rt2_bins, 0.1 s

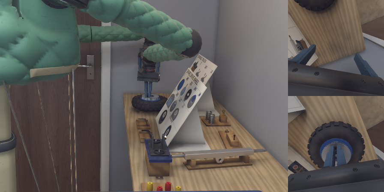R 738 276 93, 0 0 -100, -65 76 0, 7. L 886 488 182, 0 0 -100, -41 91 0, 110. Base. Camera -413 -1347 591, 55 80 -25, 83 -56 3

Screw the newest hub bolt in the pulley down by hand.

0 128 128 128 128 128 89 255 128 128 128 128 128 128 0 128 128 128
